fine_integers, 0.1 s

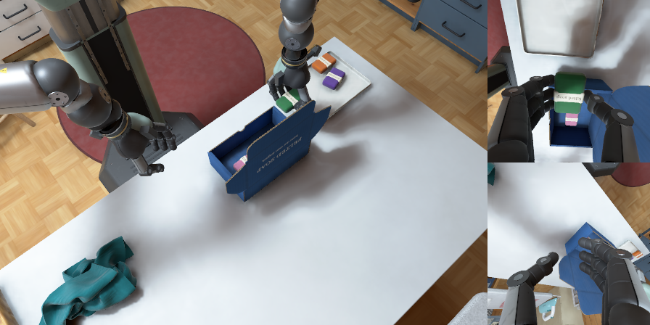R 519 -121 1050, 14 31 -94, -68 72 13, 32, tips 0 -25 145, 23 24 146, 0 24 146, -23 24 147. L 543 256 952, 1 0 -100, 100 0 1, 41, tips 0 30 145, 23 -29 146, 0 -29 146, -23 -29 146. Base. Camera 1003 -242 1841, -39 28 -88, 64 77 -4
51885,-12082,105027,-10307,26836,3499,3179,0,-2538,14492,2303,2372,14637,0,2411,14631,-2303,2397,14702,54298,25641,95152,22234,22142,92,4115,0,3012,14489,2303,-2860,14640,0,-2873,14643,-2303,-2891,14649,0,0,0

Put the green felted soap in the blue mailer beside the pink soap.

51848,-12095,105026,-10310,26844,3506,3228,0,-2530,14500,2303,2306,14633,0,2469,14710,-2303,2408,14691,55189,20623,94217,22228,22122,66,2622,0,1668,14151,2303,-2105,14468,0,-2112,14467,-2303,-2268,14487,-12,15,-1
